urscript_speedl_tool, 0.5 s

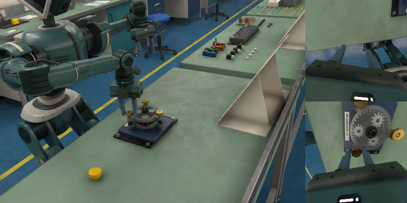R -123 572 1014, 1 100 0, 97 -1 -23, 35. L -58 483 1426, 12 98 -17, -79 -1 -61, 61. Base. Camera 669, -3 46 89, 100 6 0

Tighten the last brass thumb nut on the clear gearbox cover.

speedl(in_tool([0.001, 0.000, 0.000, 0.01, 0.00, -2.14]), a=5) # right
rq_move(174) # right
speedl(in_tool([0.000, 0.000, 0.000, 0.00, 0.00, 0.00]), a=5) # left
rq_move(113) # left
set_base([0.000, 0.000, 0.000])
